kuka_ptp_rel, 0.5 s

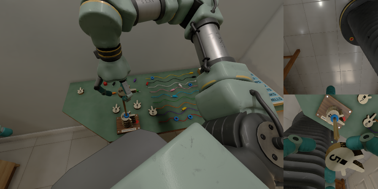R joints 110 36 -87 127 -105 112 -12, 355 -128 281, -1 0 -100, -38 -92 0, 50, tips 0 -32 137, 30 15 138, -29 15 138. L joints 125 54 -94 126 -101 120 -58, 348 241 339, 0 0 -100, 0 -100 0, 142, tips 0 82 147, 71 -41 147, -71 -41 147. Torso joints 327. Base. Head -34 50. Camera 88 -43 597, 53 -36 -77, -56 -83 0

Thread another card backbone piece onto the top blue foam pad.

R: PTP_REL {A1 -2.48, A2 -1.23, A3 -1.86, A4 -0.48, A5 -2.48, A6 -1.66, A7 0.54}
R: GRIP(45.8)
L: PTP_REL {A1 0.02, A2 0.00, A3 0.05, A4 0.07, A5 0.03, A6 0.01, A7 0.08}
